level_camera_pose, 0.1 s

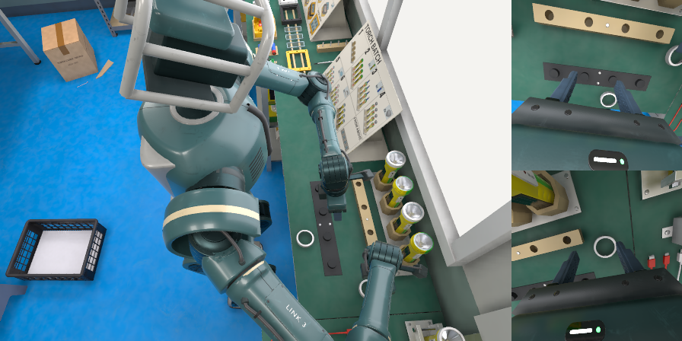R 268 933 207, 17 99 1, 2 0 -100, 68. L 179 890 406, 17 98 0, -4 1 -100, 68. Base. Camera 1007, -6 86 51, 100 7 0
R567733302517599501502500400068 L545722352517598500496501400068 B500500500

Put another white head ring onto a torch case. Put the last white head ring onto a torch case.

R565739298517599501505500400068 L534730344517598501500501400068
